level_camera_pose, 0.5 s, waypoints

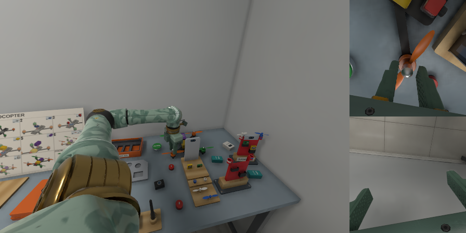R 439 364 -275, 0 100 0, -50 0 86, 110. L -9 440 485, 0 100 0, 50 0 -86, 27. Base. Head 60 26. Camera 501, 0 44 90, 100 0 0
R610591181500600500450500586110 L498610371500600500550500414027 B500500500 E500500

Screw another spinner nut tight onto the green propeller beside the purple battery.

L497600374500600500580500440027
